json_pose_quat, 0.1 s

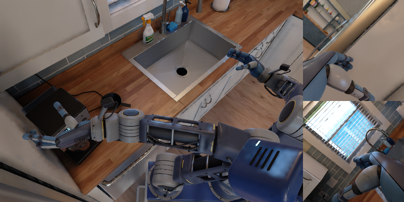R 589 -110 446, -2 99 15, 100 4 -7, 81, tips 13 -10 103, 18 89 104, 3 90 105, -11 90 102. L 231 475 568, 41 90 17, 91 -41 -3, 78, tips 13 10 103, 16 -89 104, 3 -72 103, -11 -77 103. Camera 20 215 1009, 54 0 -84, 3 -100 3
{"right": {"position": [0.589, -0.110, 0.446], "rotation": [0.563, -0.471, -0.448, -0.510], "gripper": 0.081, "thumb": [0.013, -0.010, 0.103], "index": [0.018, 0.089, 0.104], "middle": [0.003, 0.090, 0.105], "ring": [-0.011, 0.090, 0.102]}, "left": {"position": [0.231, 0.475, 0.568], "rotation": [0.422, -0.548, -0.340, -0.637], "gripper": 0.078, "thumb": [0.013, 0.010, 0.103], "index": [0.016, -0.089, 0.104], "middle": [0.003, -0.072, 0.103], "ring": [-0.011, -0.077, 0.103]}}

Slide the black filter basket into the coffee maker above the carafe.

{"right": {"position": [0.589, -0.109, 0.446], "rotation": [0.563, -0.471, -0.449, -0.510]}, "left": {"position": [0.231, 0.475, 0.569], "gripper": 0.061, "index": [0.014, -0.089, 0.104], "middle": [0.005, -0.036, 0.066], "ring": [-0.009, -0.032, 0.060]}}
